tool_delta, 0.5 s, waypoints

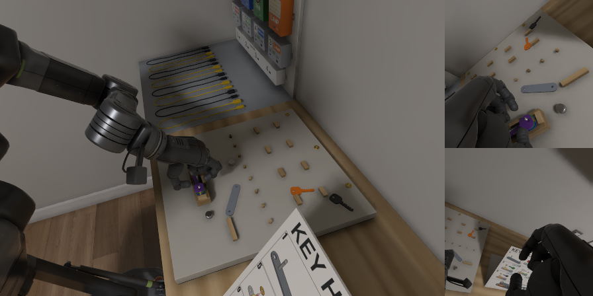R -176 -30 249, 0 100 0, 100 0 1, 11, tips 18 29 106, 17 65 108, 6 44 74, -10 40 66, -21 39 60. L -108 460 360, 0 100 1, -95 0 -31, 15, tips 17 -25 107, 17 -68 108, 7 -44 73, -10 -41 62, -22 -40 57. Base. Camera 533, -8 70 71, 99 12 0

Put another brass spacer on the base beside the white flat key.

R500500500500500500501t500499500i500500500m500500501r500501500l501500500 L463436478500500484501t500499500i500500500m500500501r500500503l500500503 B500500500
